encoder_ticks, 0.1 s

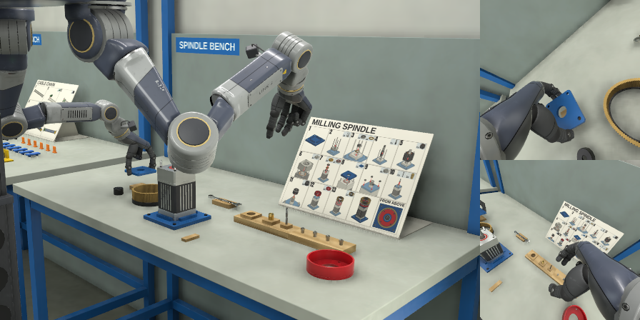R joints 75 53 -53 92 76 -90 -9, 465 -350 1151, -9 33 -94, 97 26 0, 49, tips 15 15 124, 24 79 125, 6 79 125, -10 40 66, -21 40 60. L joints 66 37 -78 77 31 -50 8, 549 323 922, 0 0 -100, -100 0 0, 75, tips 15 -4 124, 23 -94 126, 6 -94 125, -10 -42 56, -22 -41 51. Torso joints 751. Base. Camera -551 -1220 1382, 70 68 -22, 70 -71 1
2907,2647,1448,3095,2917,1027,1949,49,15,15,124,24,79,125,6,79,125,-10,40,66,-21,40,60,2800,2473,1166,2922,2405,1480,2142,75,15,-4,124,23,-94,126,6,-94,125,-10,-42,56,-22,-41,51,751,0,0,2048

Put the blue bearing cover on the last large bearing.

2907,2647,1448,3095,2917,1027,1948,49,15,15,124,24,79,125,6,78,125,-10,40,66,-22,40,60,2802,2444,1159,3004,2344,1419,2197,60,15,-20,124,24,-86,126,6,-86,125,-11,-42,56,-21,-41,52,751,0,0,2048
